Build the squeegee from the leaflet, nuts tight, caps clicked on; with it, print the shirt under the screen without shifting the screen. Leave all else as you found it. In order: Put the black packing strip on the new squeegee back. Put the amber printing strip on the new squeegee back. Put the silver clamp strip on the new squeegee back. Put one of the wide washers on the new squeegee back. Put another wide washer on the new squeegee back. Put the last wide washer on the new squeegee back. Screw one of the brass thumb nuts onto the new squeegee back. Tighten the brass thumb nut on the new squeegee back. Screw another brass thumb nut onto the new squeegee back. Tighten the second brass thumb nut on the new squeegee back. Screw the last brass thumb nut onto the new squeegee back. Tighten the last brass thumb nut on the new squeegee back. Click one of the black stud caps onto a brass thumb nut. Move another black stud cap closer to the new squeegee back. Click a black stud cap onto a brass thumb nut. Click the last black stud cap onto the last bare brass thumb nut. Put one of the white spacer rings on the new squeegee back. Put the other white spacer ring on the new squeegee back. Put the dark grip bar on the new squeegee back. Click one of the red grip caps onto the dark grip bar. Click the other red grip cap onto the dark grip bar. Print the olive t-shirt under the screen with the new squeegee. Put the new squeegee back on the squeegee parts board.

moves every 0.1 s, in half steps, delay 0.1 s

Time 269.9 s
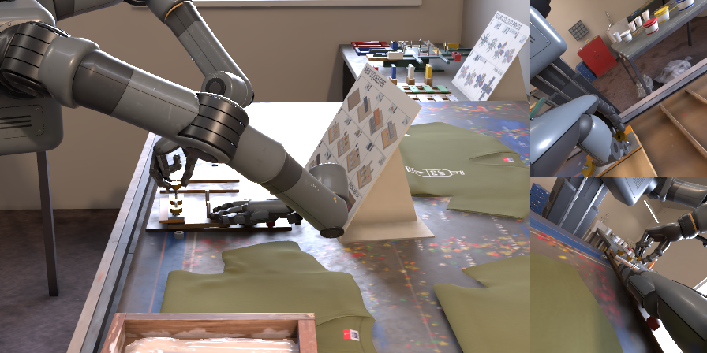C519 R496668653474595519421468552028t558603574i533642598m506653601r478644597e483588577 L456645682502600505600498509016t517470623i525438624m506437624r486458557e435548731

Ri500502497
hold
Ri500502496m500499502 Lt500486496
Ri500502496 L500504500t502475491i499511497m500513495
Ri500502495 L498512499t504465484i499517494m500518492
Ri500503494m500500501 L498518499m500518491
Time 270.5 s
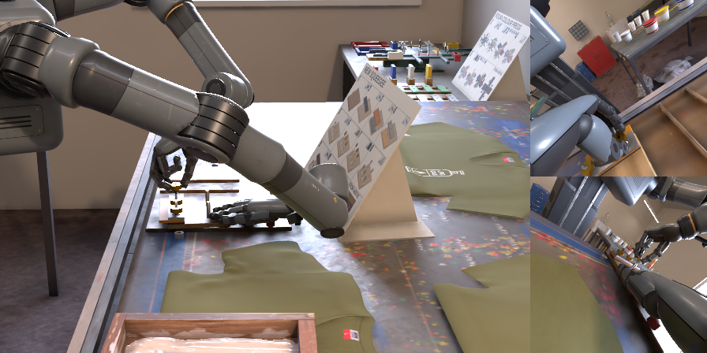C519 R496668653474595519421468552028t558603574i533643596m506653602r478644597e483588577 L456646682502600505600498510014t517469623i525439624m506437624r486458557e435548731

L498518499t505465483i499518493m500520490
Ri500500499 L500512500498508499500
Ri500499503 L500504500498518499500
Rm500498502 L500502500500534500500
Ri500499503m500499500 L500504500500550500500t505466484i499516494m500519491e518488467
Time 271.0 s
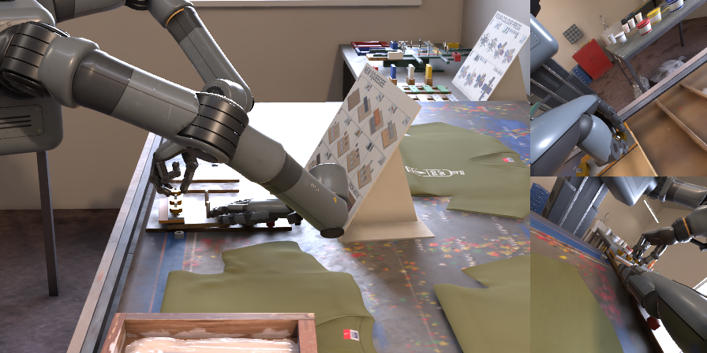C519 R496668653474595519421468552029t558603574i533644595m506653602r478644597e483588577 L456648682502600504600498496013t517468623i525439624m506437624r486458557e437550728

Ri500498502m500499501 L502504501501570498500t504467485m500518492
Rm500500499 L502506501501588498500
Rm500500499 L502506501501600498500t504468486i499515495
Ri500501499m500500498 L502506501500608500500
Rm500500498 L501506503500610500500t504469487i499514495m500517493
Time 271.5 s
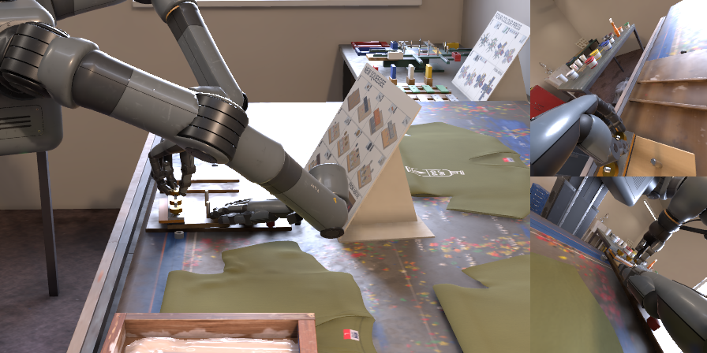C519 R496668653474595519421468552027t558603574i533642597m506652603r478644597e483589577 L456649682505600501567497425014t517469623i525440624m506437624r486458557e441544717

Rm500500497 L503506504500610500500t504470487e502458463
Rm500501497 L503506504501612498500i499513495m500516493
Rm500501496 L503506504501612498500t504471488i499512496
Rm500501496 L504506502500612500500i499511496m500514494
Rm500499502 L504504505500610500500
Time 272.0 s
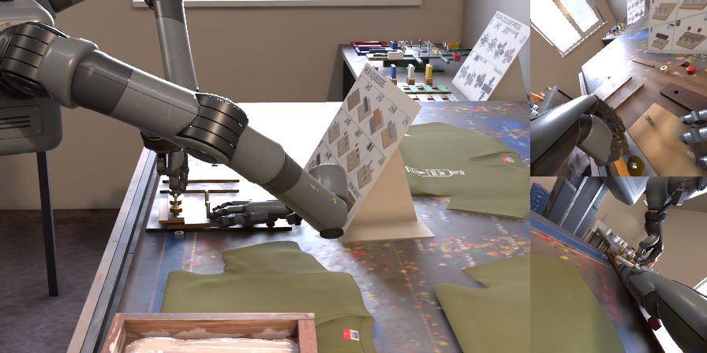C519 R496668653474595519421468552029t558603574i533643596m506653598r478644597e483589577 L456649681504600496472497404014t517469623i525441624m506438624r486458557e439532711

L504504505500612500500
Rm500498504 L504506502501610498500e478458499
Rm500499502 L504504502501610498500t503471488
L504504502500610500500t503474490i499509497m500512495
Rm500499502 L502504501500596500500t501488497i500504499m500506498e472480539
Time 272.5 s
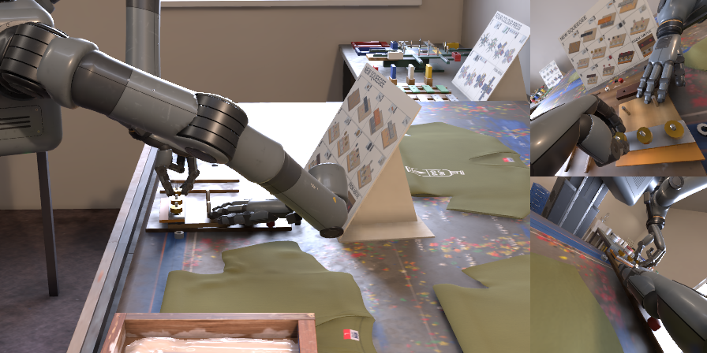C519 R496668653474595519421468552028t558603574i533643596m506653601r478644597e483589577 L456649681499600494404498474014t517470623i525441624m506438624r486458557e432521713

Rm500500501 L502500501500574500500t500501500i500499500m500499500e468494558
L502500501500544500500
L501500503500518500500t500501500i500498500m500498500
Rm500499500 Lt500501499i500498500m500497500
Rm500499500 Lt499502499i500496500m500496500
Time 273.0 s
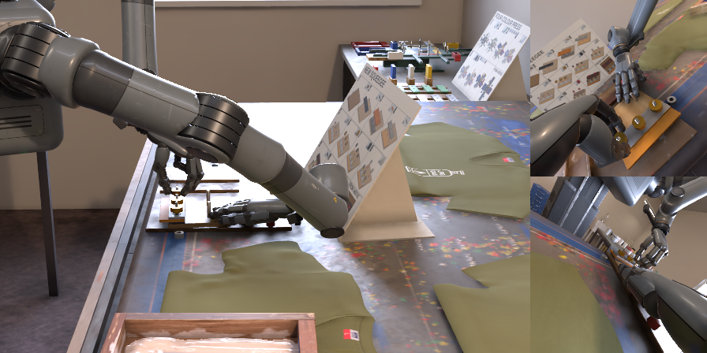C519 R496668653474595519421468552029t558603574i533643596m506654601r478644597e483589577 L456649681497600495400498510019t518473623i525438624m506436624r486458557e428519720

Rm500500499 Lt499502499m500497500e499506511
Rm500499501 L502498501500486500500t499502500i500498500m500499500e498510517
L500496500500466500500e501514514
L500492500501438503500
L501490498503412504500t500499500i500499500r500501502
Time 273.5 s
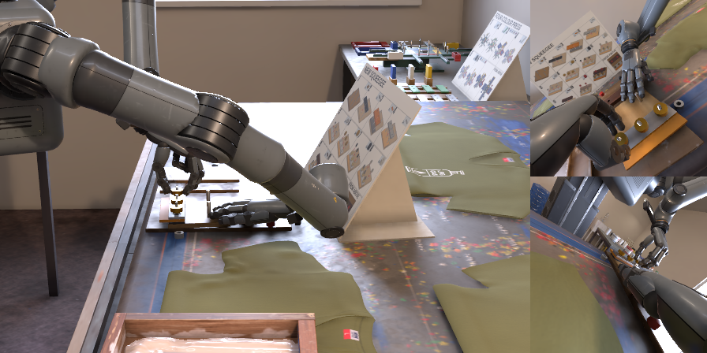C519 R496668653474595518421468552028t558603574i533643596m506653601r478644597e483589577 L456648682498600494401497484025t517476623i525435624m506434624r486458557e428522722

Rm500499502 L499488497504396505500i500498500m500499500r500501505
L498488499504390505500r500502506
L498492499504390505500t500499501i500498501r500501506
Rm500499501 L498498499504392505500r500501505
Rm500500499 L498500499504392505500e527546488
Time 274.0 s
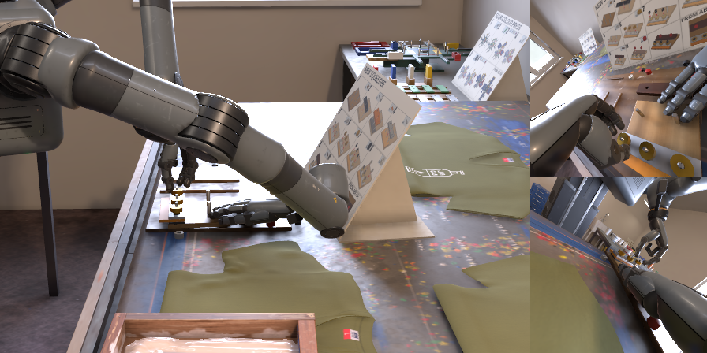C519 R496668653474595518421468552028t558603574i533643596m506653601r478644597e483588577 L456645682499600496459496409025t517475624i525432625m506433624r487460565e437531717

Rm500500499 L498502499503390504500r500500502
Rm500499501 L500502500503392504500
L499502502503392504500
L499500502504392502500
L499500502504392502500e496534528
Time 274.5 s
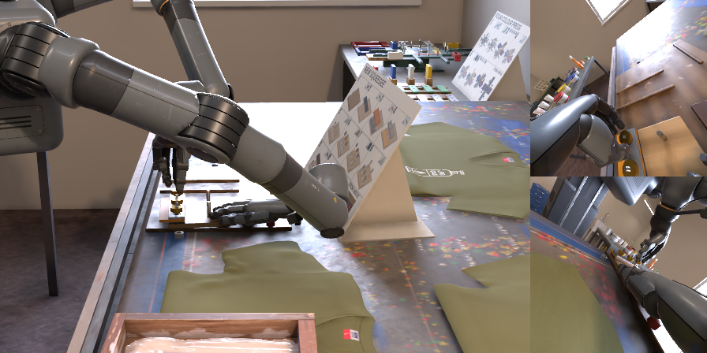C519 R496668653474595518421468552028t558603574i533643596m506653601r478644597e483588577 L456645682499600498556499417025t517474624i525432625m506433624r487460566e440544720

Rm500499502 L500502500502392501500
L501502503502394501500
L501500503502392501500
Rm500497503 L499500502502392501500
Rm500496504 L499502502503392499500e454506563
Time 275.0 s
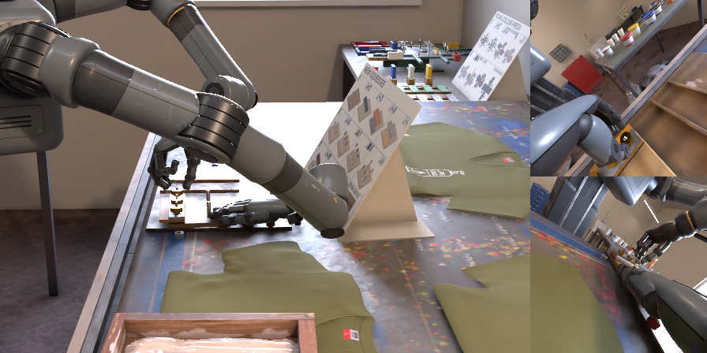C519 R496668653474595519421468552028t558603574i533643596m506653601r478644597e483588577 L456645682499600499600501504025t517474624i525432625m506433624r487460566e434551732

L498502504501392498500
Rm500499500 L499500502501410498500
Rm500499500 L499500502500436500500
L500500500500464500500
L500502500498486499500
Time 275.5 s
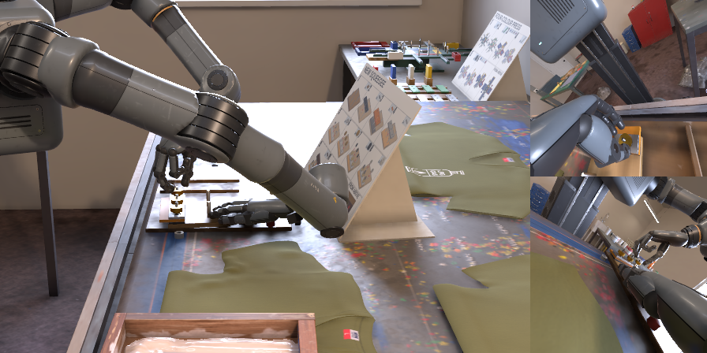C519 R496668653474595519421468552028t558603574i533643596m506653601r478644597e483589577 L456645682499600500573500568025t517474624i525432625m506433624r487460566e424551744

Rm500500501
Rm500500501
hold
Rm500498502
hold
Rm500498502
Lt500498500i500502500
